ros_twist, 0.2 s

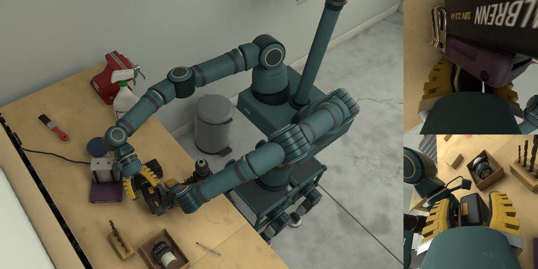R 748 -1 130, 2 90 -43, 88 -22 -42, 57. L 651 17 35, -11 -60 -79, -9 -79 61, 47. Camera 998 565 1234, -39 -46 -80, -79 61 3

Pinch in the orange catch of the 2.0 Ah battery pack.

right_twist: {linear: {x: 0.000, y: -0.001, z: 0.003}, angular: {x: 0.00, y: 0.00, z: 0.00}}
right_gripper: {position: 0.060}
left_twist: {linear: {x: 0.000, y: 0.003, z: 0.007}, angular: {x: 0.00, y: 0.00, z: 0.00}}
left_gripper: {position: 0.045}
